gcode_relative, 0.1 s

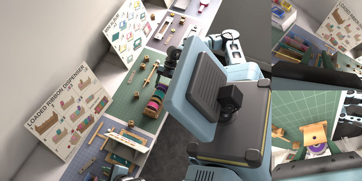R 430 -261 59, 5 65 -76, -100 7 0, 62. L 489 330 232, 72 -15 -68, 9 -95 30, 36. Base. Camera 261 524 1235, 21 -51 -84, -93 -38 -1

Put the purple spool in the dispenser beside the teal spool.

T1 G91 G1 X-0.4 Y0.0 Z-1.2 A0.0 B0.0 C0.0 S52.4
